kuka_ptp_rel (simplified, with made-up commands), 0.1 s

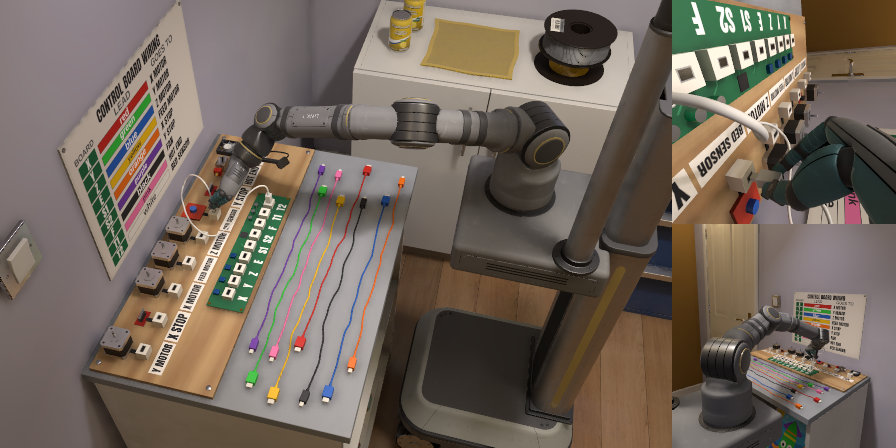R joints -32 70 -50 61 -70 -59 35, 688 183 918, 62 5 -78, -2 100 5, 2, tips 13 29 105, 13 50 106, 6 37 56. Torso joints 571. Base. Camera 173 1101 1960, 17 -65 -74, -97 -26 0

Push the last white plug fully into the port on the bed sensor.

PTP_REL {A1 -0.88, A2 -0.54, A3 0.23, A4 1.62, A5 0.93, A6 1.75, A7 0.48}
GRIP(0.0)
